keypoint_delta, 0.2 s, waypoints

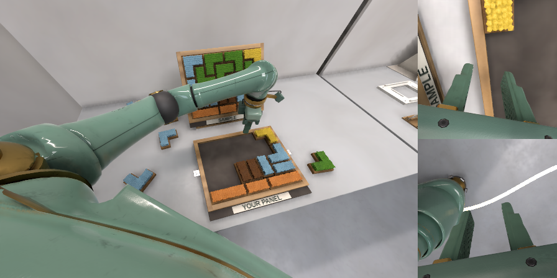R 489 343 -128, 0 100 0, 89 0 -45, 36. L 147 424 366, 1 100 0, -10 0 -100, 36. Base. Head 26 54. Camera 485, 0 81 58, 100 0 0

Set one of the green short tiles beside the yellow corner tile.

R500500500500500500500500500 L435501495484500502515501495 B500500500
